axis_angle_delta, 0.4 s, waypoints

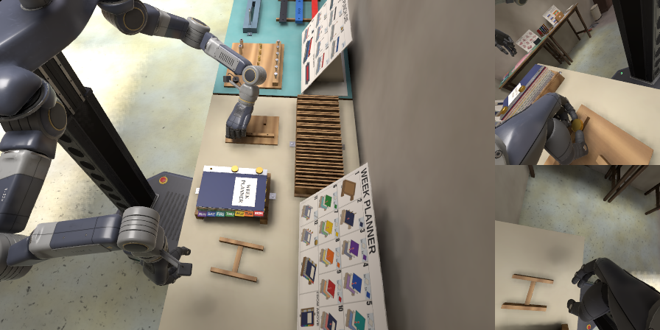R 444 -364 186, 20 54 -82, -28 -77 -57, 29, tips 14 25 124, 23 68 126, 7 69 125, -10 40 66, -22 39 59. L 404 176 17, 0 0 -100, 29 96 0, 11, tips 17 -28 106, 18 -63 108, 6 -44 74, -10 -41 65, -21 -39 60. Base. Camera 694 -528 956, -19 52 -84, 96 28 -5

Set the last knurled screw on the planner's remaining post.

right position: 0.0 0.0 0.0; gripper: 2.9; thumb: 0.0 0.0 0.0; index: 0.0 0.0 0.0; middle: 0.0 0.0 0.0; ring: 0.0 0.0 -0.1; little: 0.0 0.0 0.0
left position: 0.0 -2.5 5.8; gripper: 0.0; thumb: 0.1 -1.2 -0.5; index: 0.2 1.2 -0.6; middle: 0.0 0.0 -0.5; ring: 0.0 0.0 -0.5; little: 0.0 0.0 -0.4
base: 0.0 0.0 0.0
